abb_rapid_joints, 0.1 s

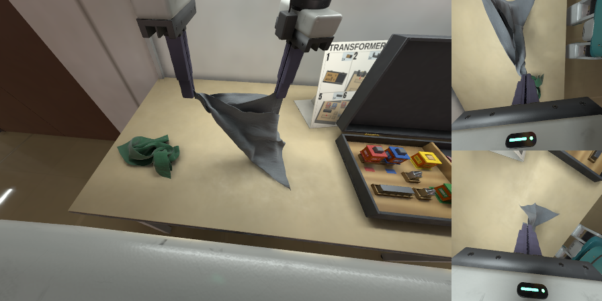R joints 114 21 -96 76 -69 98 -53, 508 -100 1037, 0 0 -100, -95 -31 0, 2. L joints 129 28 -106 92 124 -93 -30, 437 121 1072, 0 1 -100, -100 0 0, 2. Torso joints 309. Base. Head 6 54. Camera 142 7 1268, 58 6 -81, 10 -100 0
T_ROB_R: MoveAbsJ [113.5,20.6,-96.5,75.5,-69.1,97.7,-52.8], vmax, fine, tool0;
T_ROB_R: g_MoveTo 2.4;
T_ROB_L: MoveAbsJ [129.0,28.1,-106.4,92.2,123.9,-92.8,-30.3], vmax, fine, tool0;
T_ROB_L: g_MoveTo 1.8;
Set_torso [309.1];
Set_base [0.0,0.0,0.0];
Set_head [5.7,54.4];

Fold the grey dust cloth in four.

T_ROB_R: MoveAbsJ [115.6,21.2,-96.0,72.9,-68.1,100.4,-51.4], vmax, fine, tool0;
T_ROB_R: g_MoveTo 0.0;
T_ROB_L: MoveAbsJ [129.1,24.9,-105.1,85.3,124.5,-96.1,-32.8], vmax, fine, tool0;
T_ROB_L: g_MoveTo 0.0;
Set_base [-0.1,-0.1,0.0];
Set_head [5.8,54.4];
